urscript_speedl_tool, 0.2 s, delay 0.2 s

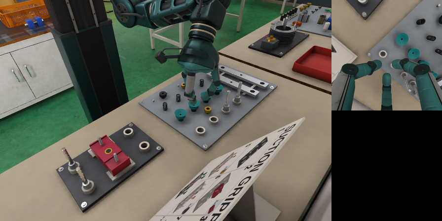R 65 357 468, 0 100 0, 49 0 87, 25, tips 0 -20 152, 18 10 153, -18 10 153. Base. Camera 1350, -4 66 75, 100 6 0

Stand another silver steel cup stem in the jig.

speedl(in_tool([-0.095, 0.180, 0.016, 0.03, 0.01, -0.08]), a=5)
rq_move(213)
set_thumb([0.000, 0.000, 0.000])
set_index([0.000, 0.000, 0.000])
set_middle([0.000, 0.000, 0.000])
set_base([0.000, 0.000, 0.00])
